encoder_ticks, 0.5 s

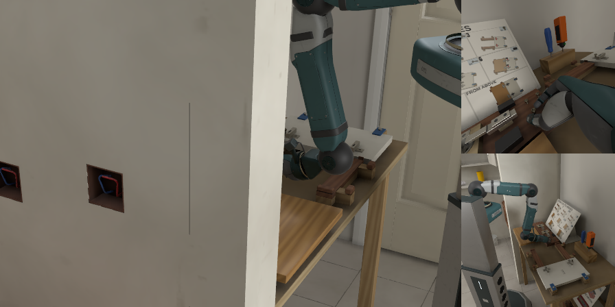R joints 55 92 107 -81 68, 358 -363 40, 80 -17 -57, -22 -97 -2, 9, tips 15 30 124, 15 64 125, 6 44 74. Torso joints 921. Base. Camera 1018 1067 825, -37 -84 -41, -92 39 2
2675,3091,3263,1130,2822,9,15,30,124,15,64,125,6,44,74,921,0,0,2048

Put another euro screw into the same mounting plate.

2675,3091,3263,1131,2822,0,15,36,125,16,54,126,6,44,74,921,0,0,2048
